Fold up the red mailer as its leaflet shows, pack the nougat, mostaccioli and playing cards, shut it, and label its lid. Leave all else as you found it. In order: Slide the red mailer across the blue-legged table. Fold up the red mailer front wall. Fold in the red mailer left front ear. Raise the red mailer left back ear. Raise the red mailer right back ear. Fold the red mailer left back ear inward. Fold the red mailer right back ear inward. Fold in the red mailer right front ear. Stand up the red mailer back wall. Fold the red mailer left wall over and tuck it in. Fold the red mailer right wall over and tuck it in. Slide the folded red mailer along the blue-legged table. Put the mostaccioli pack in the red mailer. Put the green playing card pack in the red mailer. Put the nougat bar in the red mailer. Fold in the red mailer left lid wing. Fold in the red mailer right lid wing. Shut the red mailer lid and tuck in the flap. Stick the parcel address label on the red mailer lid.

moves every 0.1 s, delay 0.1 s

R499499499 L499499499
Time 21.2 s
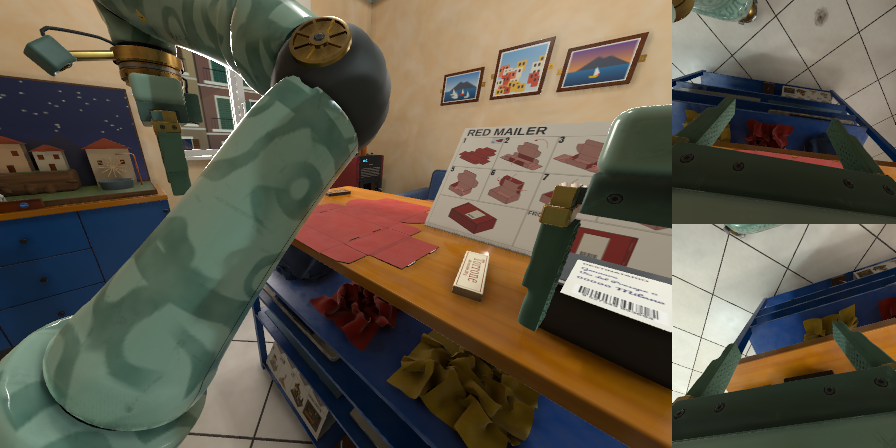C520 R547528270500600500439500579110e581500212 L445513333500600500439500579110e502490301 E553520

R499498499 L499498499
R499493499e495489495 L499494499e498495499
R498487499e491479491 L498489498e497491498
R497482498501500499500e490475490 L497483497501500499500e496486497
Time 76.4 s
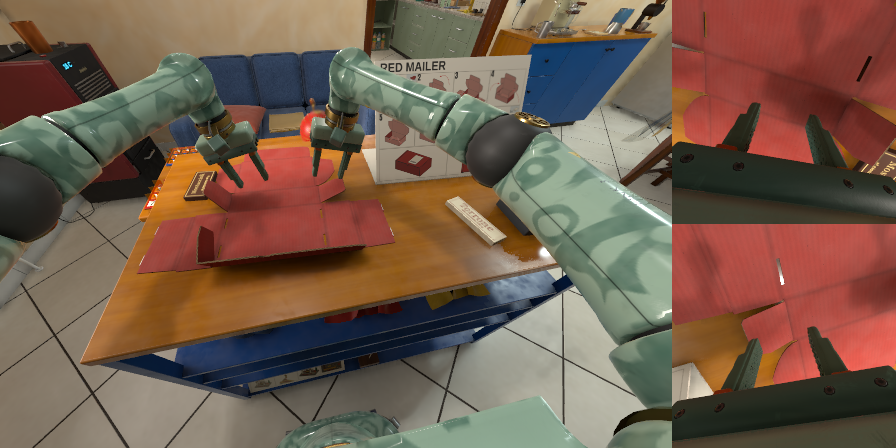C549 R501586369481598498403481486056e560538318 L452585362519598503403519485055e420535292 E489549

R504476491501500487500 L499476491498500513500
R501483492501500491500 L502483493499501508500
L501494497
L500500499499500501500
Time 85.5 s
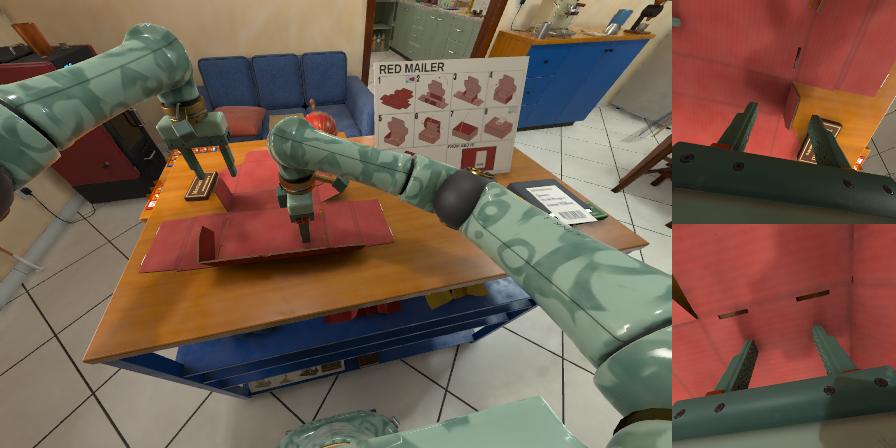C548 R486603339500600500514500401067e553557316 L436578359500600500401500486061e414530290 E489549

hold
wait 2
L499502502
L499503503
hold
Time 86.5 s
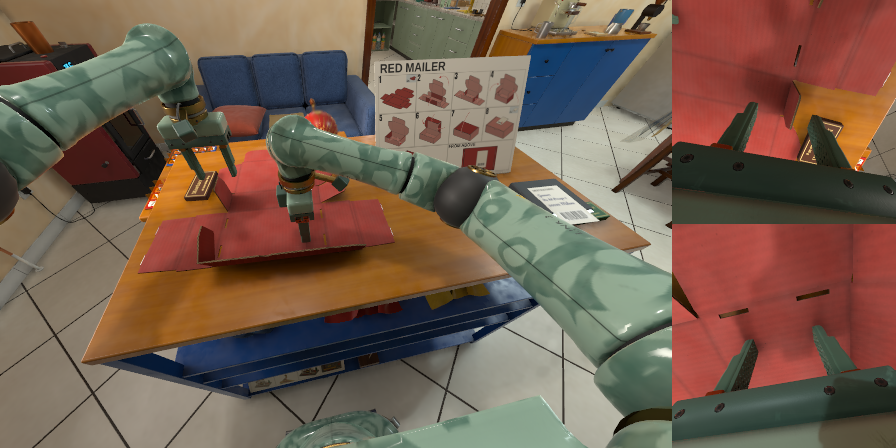C549 R486602339500600500514499401067e553556315 L436578359500600499401500486061e415530290 E489549

R501462497501500500500
R500455498
R499454499
R500457500
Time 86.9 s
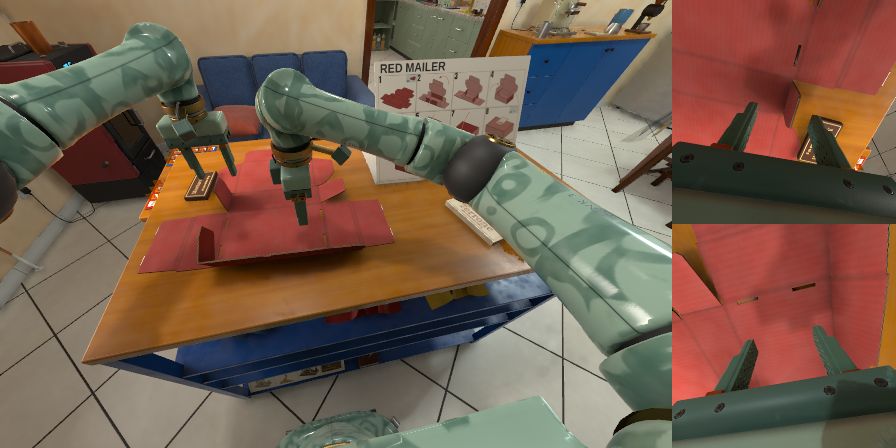C549 R486585338500600501514501401067e554545317 L436578359500600499401500486061e415530290 E489549

R501473499
R500491499
hold
R500501500
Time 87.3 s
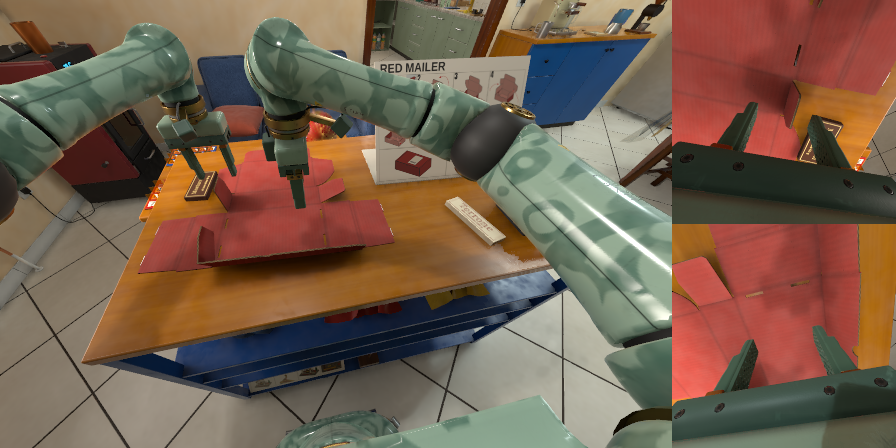C549 R486575339500600500514500401067e553536317 L436578359500600499401500486061e415530290 E489549

hold
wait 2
R501501500
hold
hold
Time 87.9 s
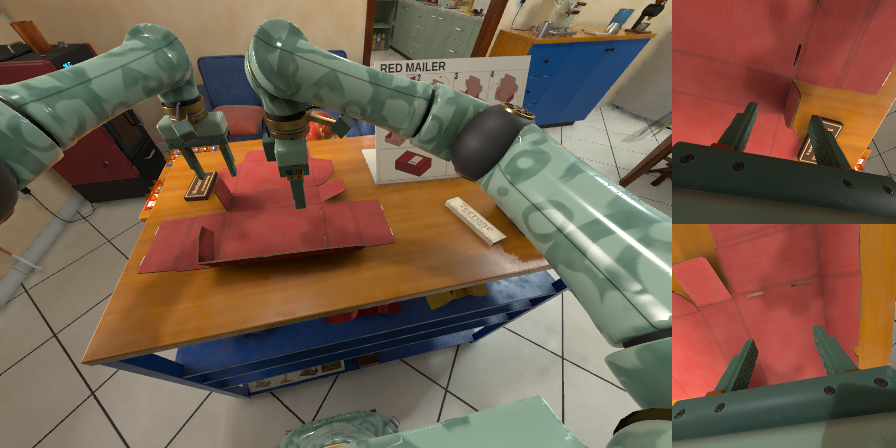C549 R486575339500600500514500401067e553536317 L436578359500600499401500486061e415530290 E489549

hold
R503501504500508500504 L502499495500508500500
R505501510500516500507e502501500 L504498491501516500500
R506501512500518501500 L505498490501519500500
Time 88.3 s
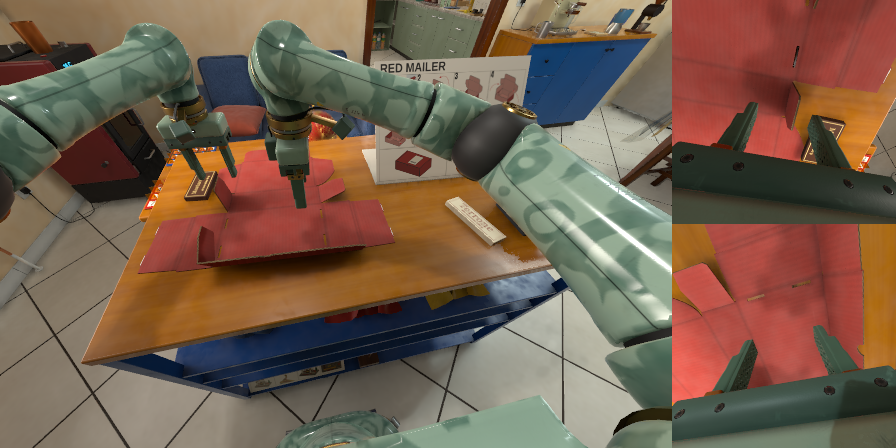C549 R487576340500600500506500400074e554536317 L437578358500600500400500494061e414530289 E489549

R506501511499518501504 L506499489500519500500
R506501512499517500500 L506498489499519500500
R506501512500517500504 L505498489500518500500
R506501511500518500500 L505498489500518500500
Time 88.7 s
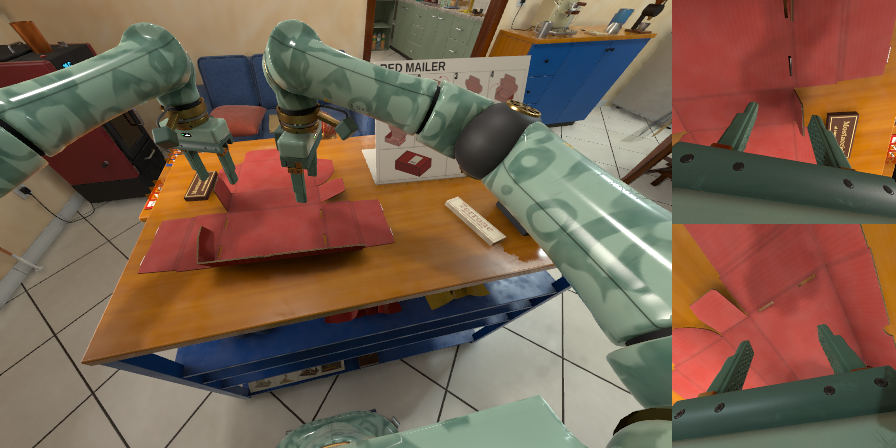C549 R489577346500600499479499402082e554535318 L439577353500600500403500523061e410531288 E489549

R506501511500518500504 L505498489500519500503
R506501512500517501500 L505498490500518500500
R506501512500517501504 L505498490500518499500
R506501511500517500500 L505498489499518500500
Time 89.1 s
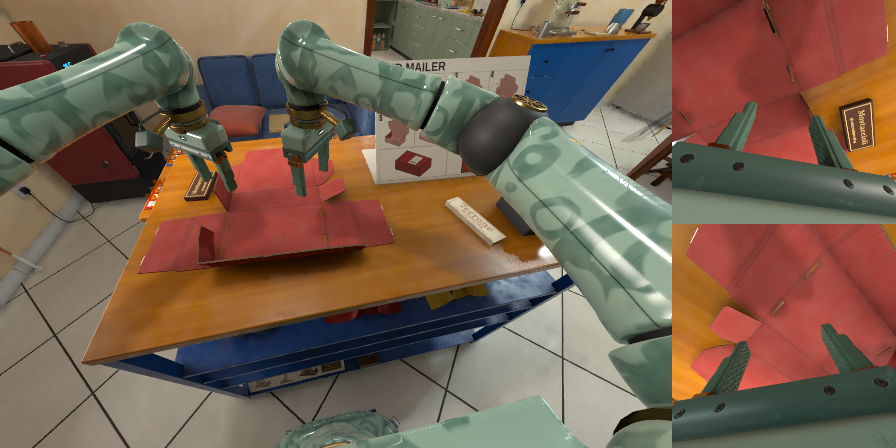C549 R492577351499600499453499412090e555534318 L441577349500600500413500550064e406532286 E489549

R506501512500518500504 L505498489499518500500
R505501512500518500500 L505498489500518500500
R506501512500518500504 L505498489500518500500
R506500512500517500500 L505498489500519500500
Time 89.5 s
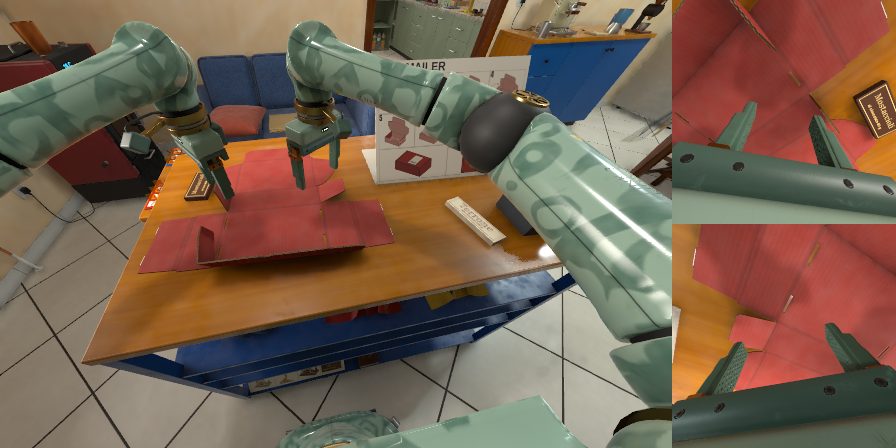C549 R495578357499600499430498428098e555533318 L443576344500600500431500572064e404533285 E489549

R506500511500517501503 L506498490500518500500
R506501511500518501500 L505498490500518500500
R506502512500517500504 L505498489500518500503
R505501512500517500500 L505498489500519500500
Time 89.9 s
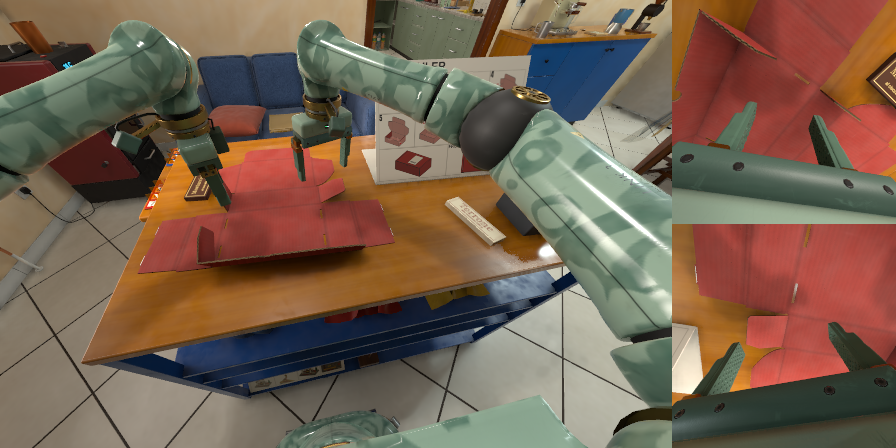C549 R498579362498600499413498450105e555532317 L445575340500600500454500589064e402534284 E489549

R505500511500517500503 L505498490500517500500
R506501510500516500500 L504499492500514500500
R505503510501515500503 L503502494500511500500
R504509509501512501500 L503515495499508499500
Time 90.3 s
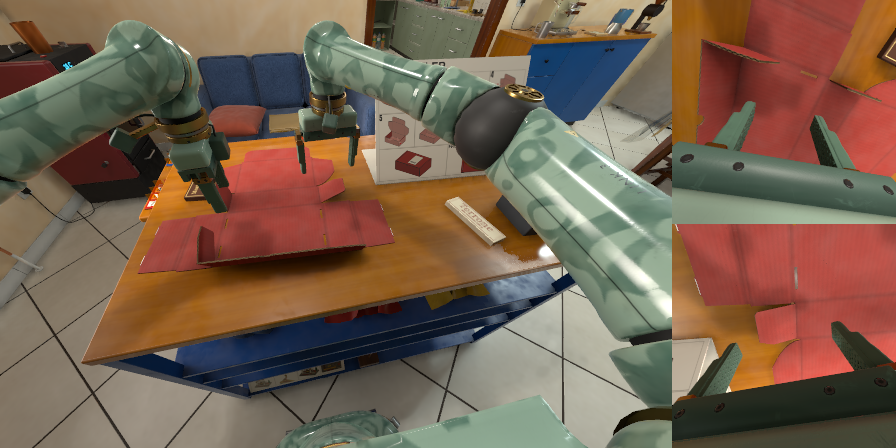C549 R500579367498600499404498474110e553531317 L447575336499600500477500597067e401536283 E489549

R503518506500510501500 L502530495499507500500
R501533504500506500500 L501543497500505500500
R499543501500502500500 L501548498e500538495
R498539500 L500541499
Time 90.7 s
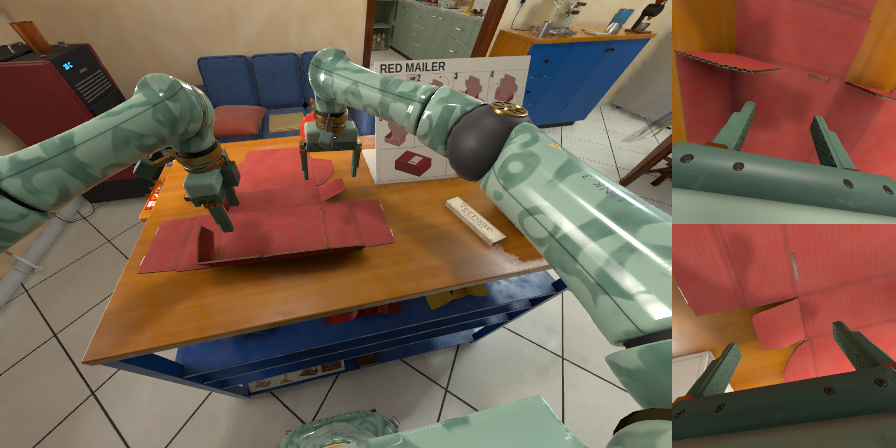C549 R501591370497600499401497486110e552536317 L448590334500600499486501599067e400545282 E489549

R499528499 L500530499
R500513499 L500514499
R500504499
hold
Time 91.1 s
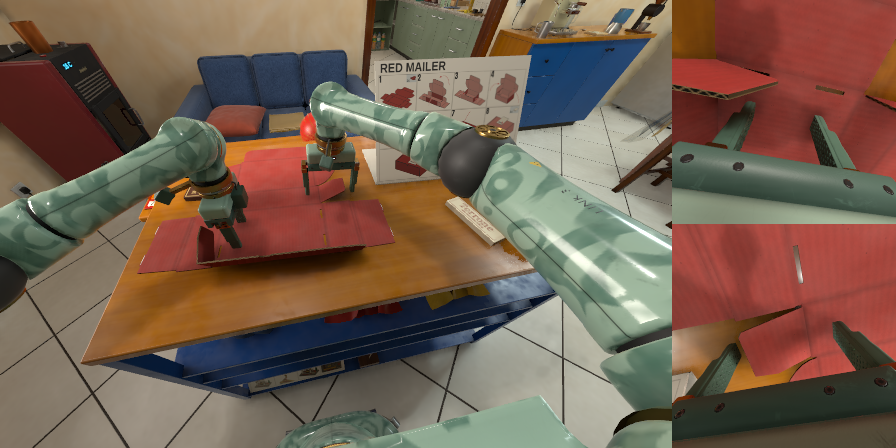C549 R500601370497600500401497486110e551543317 L448601334500600499487501599067e401555280 E489549

hold
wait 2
L501499499
L501498498
R500498499 L501498498
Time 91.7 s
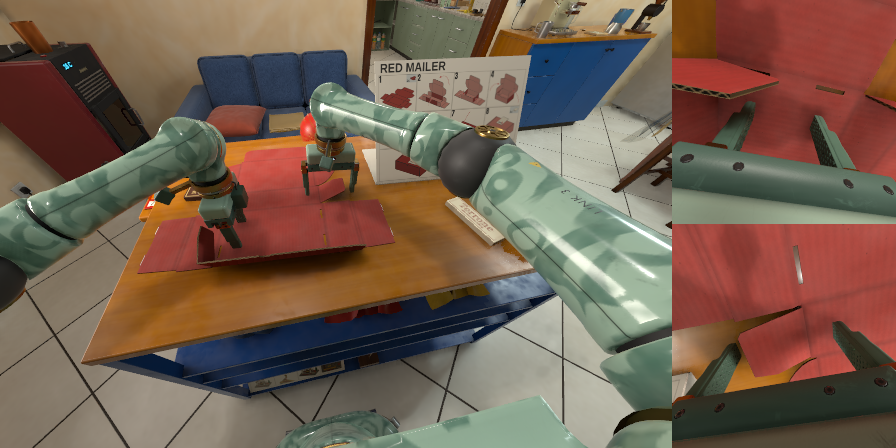C549 R500601370497600500401497486110e551543317 L448600334500600500486500599067e401555280 E489549

hold
R500499500
hold
hold
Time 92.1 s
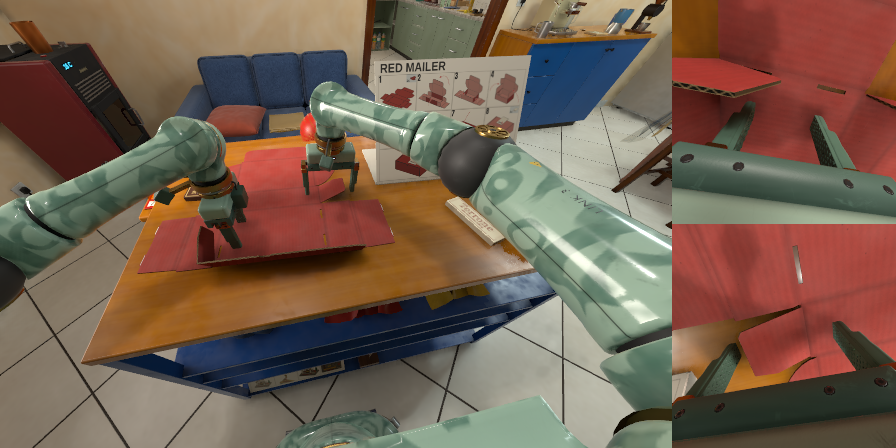C549 R500601370497600500401497486110e551543317 L448600334500600500486500599067e400555280 E489549

L500505499
L500513499
L500515499
L500515499
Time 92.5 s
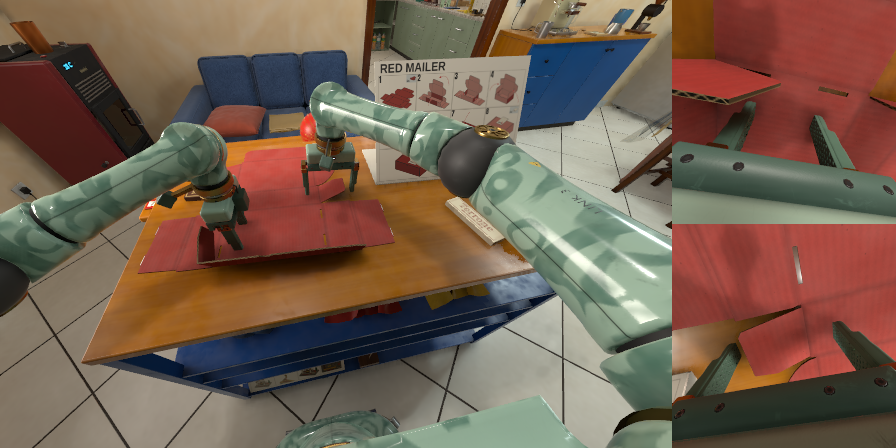C549 R500601370497600500401497486110e551543317 L448602334500600501486499599066e400556280 E489549

L500516499
L500515499
hold
hold
R491499500500500502500
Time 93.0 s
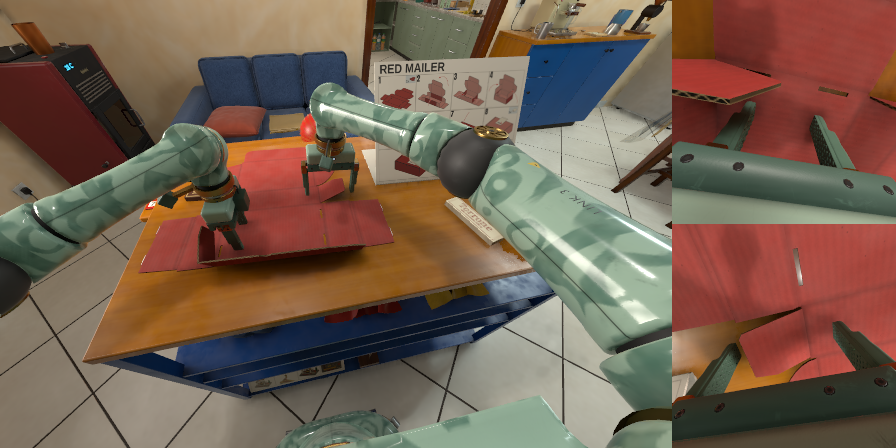C548 R500601370497600500401497486110e551543318 L448602335500600501486499599066e400556280 E489549

R483497499499500504500
R482493499499500505500
R484487499499500505489
R484481499499500505500 L500515499499500500500
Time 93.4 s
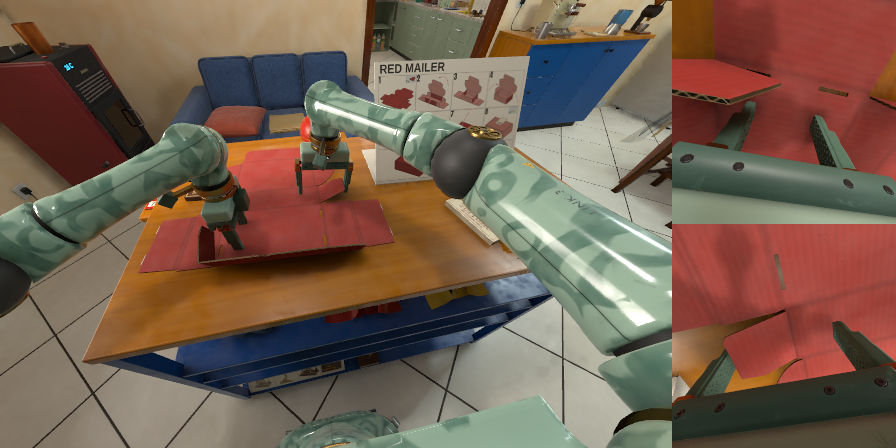C548 R495599369492600499401492486110e548543317 L448602335500600501486499599066e401556281 E489549

R482480498499500505473
R485480499499500505500
R489481500499500506478
R490489500498500510500
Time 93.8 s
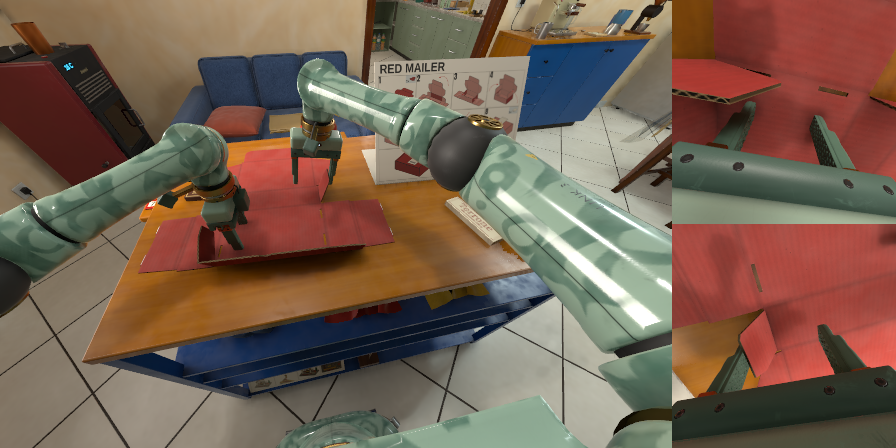C548 R489590368486599498402485486078e546539317 L448602335500600501486499599066e401556281 E489549

R489498500498500514483
R488505500498500515500
R486509499497500516495
R485513500497500515500
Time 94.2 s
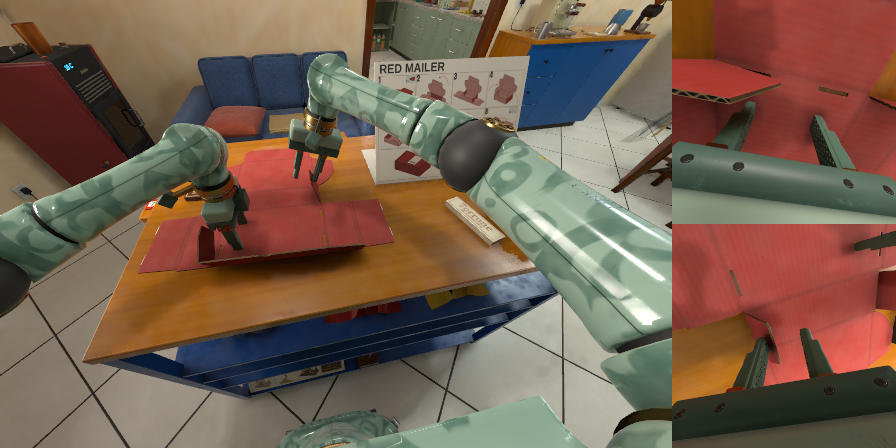C548 R484588368468594496406467487039e551541318 L448602335500600501486499599066e400556280 E489549

R485516500498500513500
R487517500499500508500
R489516499
R492514500
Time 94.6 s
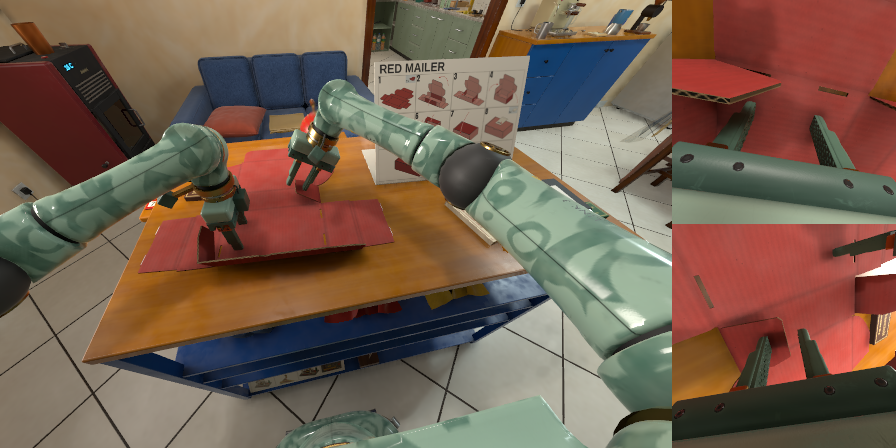C548 R478594367451587493414450488034e553549317 L448602334500600501486499599066e400556280 E489549

R496511501
R498506501
R499502501
R501495501500500498500
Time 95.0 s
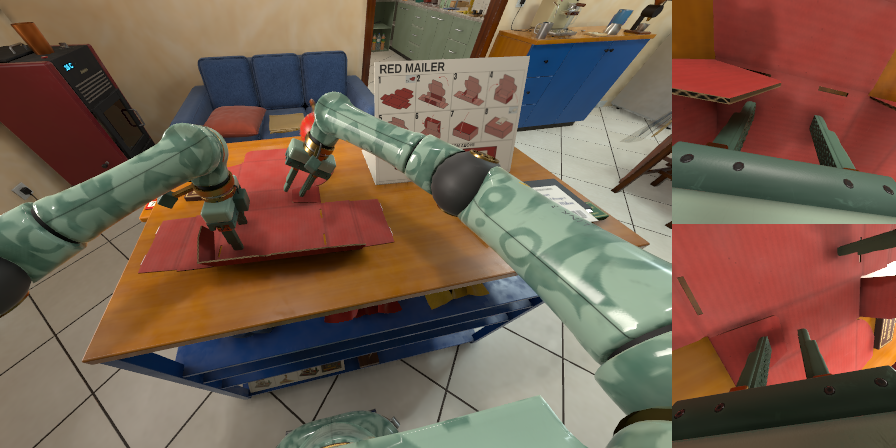C548 R476598367451587493414450488034e551551317 L448602335500600501486499599066e400556280 E489549

R504487502501500495505
R509483503501500491500
R514483503501500486511
R518485504502500483500
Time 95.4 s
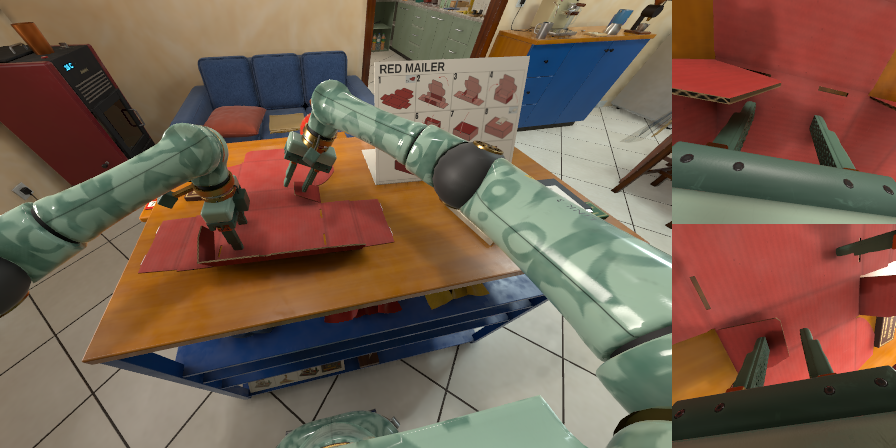C548 R478593367457590494411457487039e550547317 L448602335500600501486499599066e400556281 E489549

R520486505503500482506
R522488505502500483500
R522488504502500484505
R514483498502500485500e490480498
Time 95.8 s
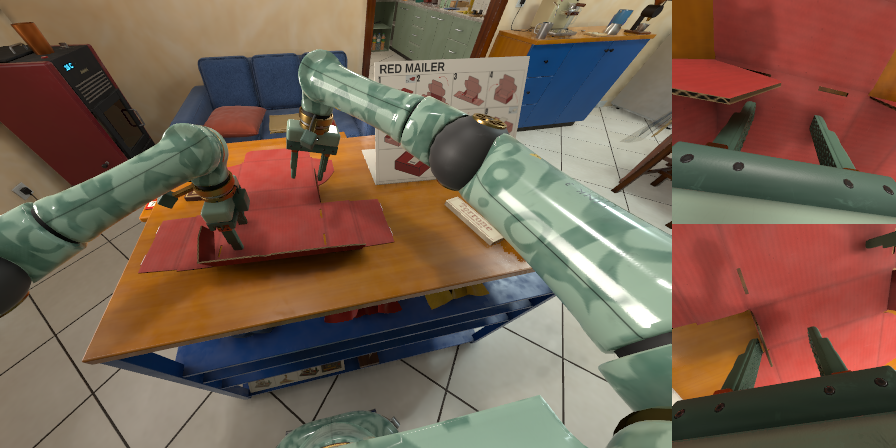C548 R487586368481598498403481486056e546538317 L448602335500600501486499599066e401556281 E489549

R504478493502500486500
R500484495501500491500
hold
hold
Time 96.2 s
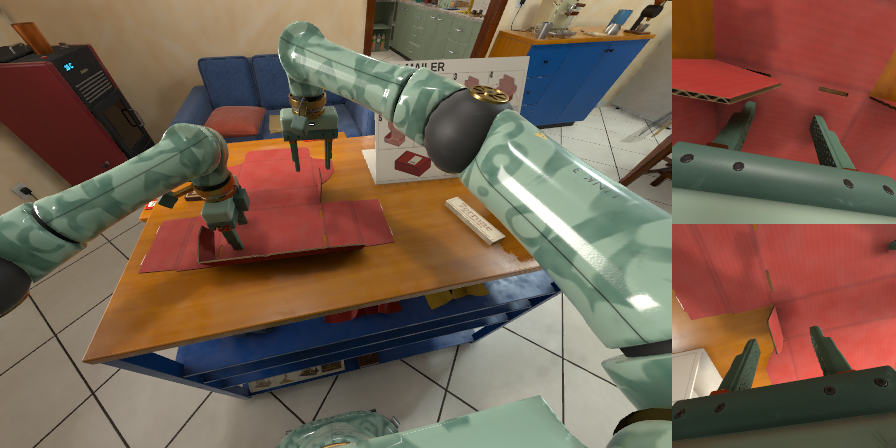C548 R491578366500600501401500486061e542531316 L448602335500600501486499599066e401556281 E489549

hold
hold
hold
R499502502
R499503503
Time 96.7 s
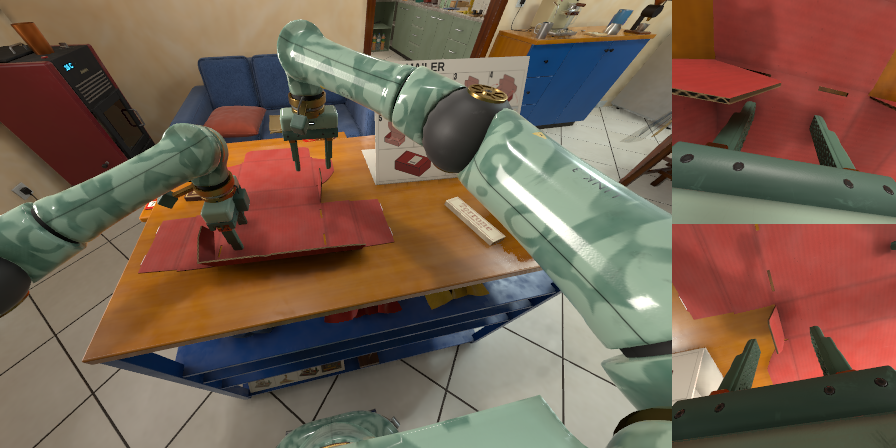C548 R491579366500600500401500486061e541531315 L448602335500600501486499599066e400556280 E489549

hold
R499501502
hold
hold
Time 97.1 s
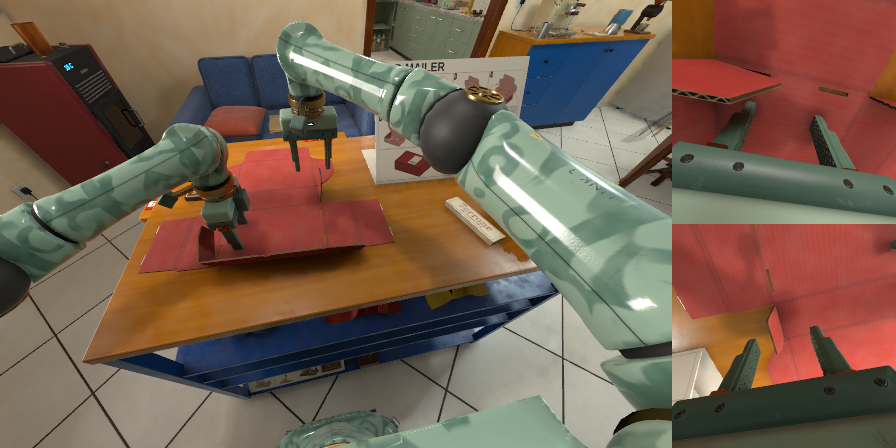C548 R491579367500600500401500486061e540531315 L448602335500600501486499599066e400556280 E489549

L500487500
L500473499
L501460499
L501455498
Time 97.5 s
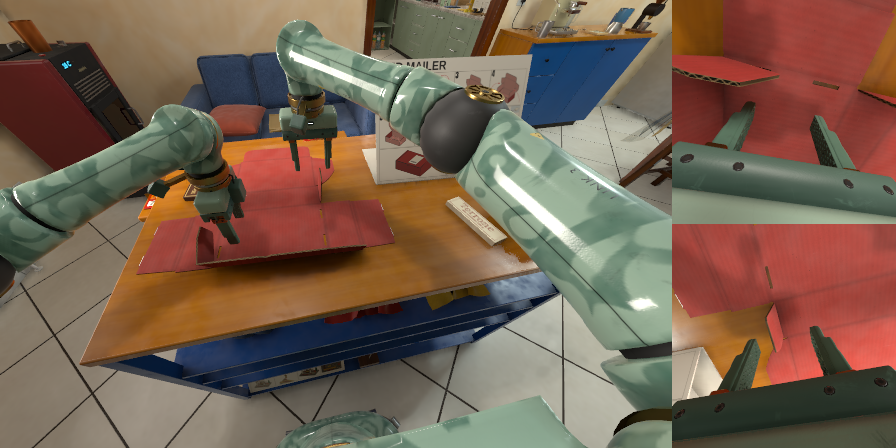C549 R491579366500600500401500486061e541531314 L448594333500600500486500599067e400551280 E489549

L501453499
L500457500
L500474500
hold
